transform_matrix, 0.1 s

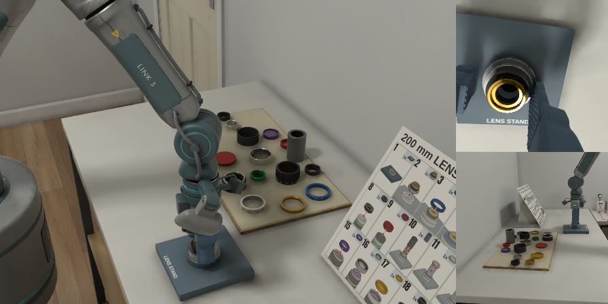R 432 -317 49, -2 -9 -100, -17 -98 9, 64. Base. Camera 172 -1038 757, 33 78 -53, 92 -40 0
matrix: 0.985 -0.169 -0.018 0.432 -0.170 -0.981 -0.092 -0.317 -0.002 0.093 -0.996 0.049; gripper: 0.064
base: 0.000 0.000 0.000

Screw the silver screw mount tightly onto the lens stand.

matrix: 0.998 0.064 0.007 0.439 0.064 -0.993 -0.100 -0.319 0.001 0.100 -0.995 0.049
